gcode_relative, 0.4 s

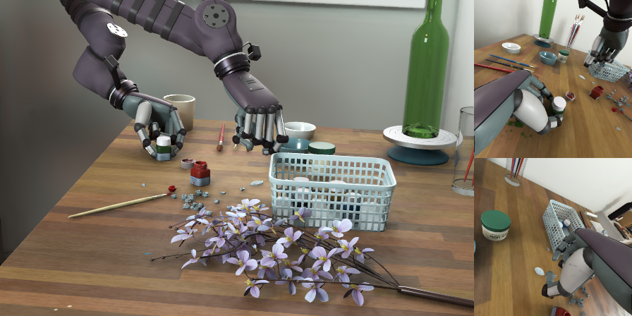R 799 -355 56, 0 0 -100, 53 -85 0, 12, tips 16 21 121, 16 61 122, 6 35 79, -9 32 69, -22 32 62. L 651 -187 16, 6 -77 -63, -100 -7 0, 8, tips 14 -25 139, 14 -60 140, 7 -38 66, -9 -36 57, -23 -36 52. Camera 450 -1666 473, 22 93 -30, 97 -22 4

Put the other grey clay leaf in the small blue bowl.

T1 G91 G1 X0.8 Y-1.6 Z-12.3 A-0.7 B-0.4 C0.3 S13.4
T1 M100 (ring) 0.0 0.1 1.2
T1 M100 (little) 0.0 0.0 1.2
T2 G91 G1 X0.0 Y0.0 Z0.0 A0.0 B0.0 C0.0 S0.0
